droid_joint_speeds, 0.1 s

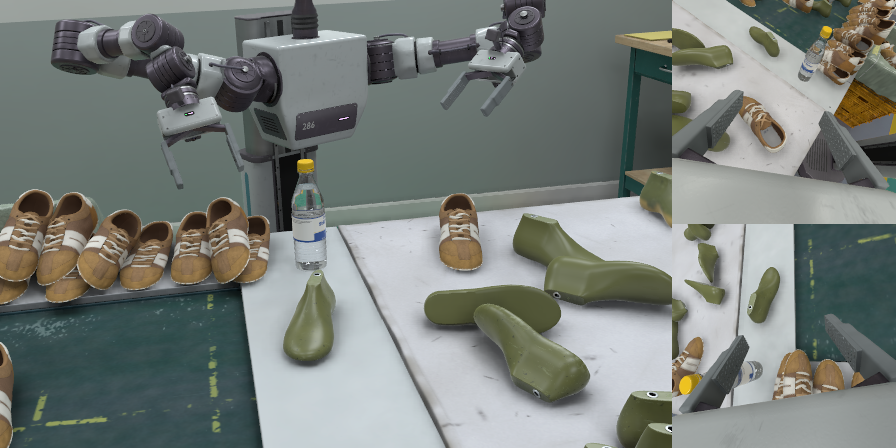R joints 41 113 -22 134 -60 -1 -34, 417 -466 238, 68 -7 -73, -25 -96 -15, 104. L joints 98 46 -68 97 -66 35 -108, 525 76 292, 4 -80 -59, -100 -2 -3, 104. Torso joints 644. Camera 1683 -1073 644, -77 54 -35, 58 81 -4

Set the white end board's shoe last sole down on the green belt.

[0.43, -0.79, -0.51, -0.32, -0.24, -0.62, 0.19, 0.00, 0.02, -0.01, 0.00, -0.02, -0.01, 0.02, 0.00, 0.00, -0.010]
